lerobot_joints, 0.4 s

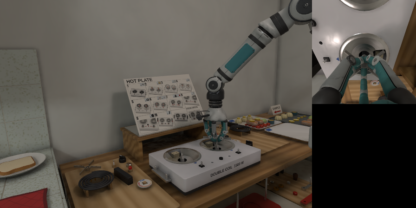R joints -31 32 104 0 44 85, 516 270 104, 0 -1 -100, 58 -81 0, 17, tips 0 -8 146, 9 -1 147, 10 13 146, -15 20 147, -14 -5 146. Torso joints 694. Base. Camera -155 960 446, 86 -49 -18, -50 -86 -5
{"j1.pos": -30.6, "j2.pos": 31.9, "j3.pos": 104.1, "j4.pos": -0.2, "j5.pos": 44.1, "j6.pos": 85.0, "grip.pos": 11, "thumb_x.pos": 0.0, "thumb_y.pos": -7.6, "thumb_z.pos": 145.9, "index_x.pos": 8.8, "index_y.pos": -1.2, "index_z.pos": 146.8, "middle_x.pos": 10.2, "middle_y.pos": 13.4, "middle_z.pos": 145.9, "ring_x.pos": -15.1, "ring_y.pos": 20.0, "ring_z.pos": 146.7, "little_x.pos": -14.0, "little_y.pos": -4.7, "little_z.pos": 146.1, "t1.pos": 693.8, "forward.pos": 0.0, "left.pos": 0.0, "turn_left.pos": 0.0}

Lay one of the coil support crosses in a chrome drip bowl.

{"j1.pos": -31.1, "j2.pos": 32.8, "j3.pos": 103.4, "j4.pos": -1.9, "j5.pos": 44.6, "j6.pos": 86.3, "grip.pos": 1, "thumb_x.pos": 0.0, "thumb_y.pos": 2.6, "thumb_z.pos": 139.5, "index_x.pos": -7.2, "index_y.pos": 2.7, "index_z.pos": 136.7, "middle_x.pos": 0.8, "middle_y.pos": 1.9, "middle_z.pos": 137.8, "ring_x.pos": -4.9, "ring_y.pos": 6.7, "ring_z.pos": 138.6, "little_x.pos": 0.0, "little_y.pos": 1.0, "little_z.pos": 137.2, "t1.pos": 693.8, "forward.pos": -0.1, "left.pos": 0.1, "turn_left.pos": 0.0}
